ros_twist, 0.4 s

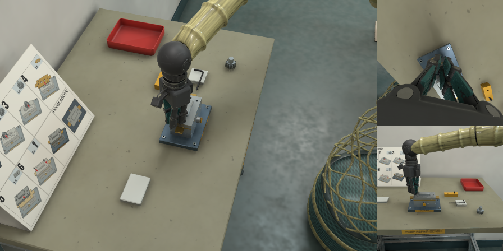R 892 132 99, 1 0 -100, 47 -89 1, 9. Camera 931 1039 1132, -6 -65 -76, -100 8 0

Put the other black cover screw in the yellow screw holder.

twist: {linear: {x: -0.034, y: 0.024, z: 0.002}, angular: {x: 0.00, y: 0.01, z: 2.09}}
gripper: {position: 0.000}
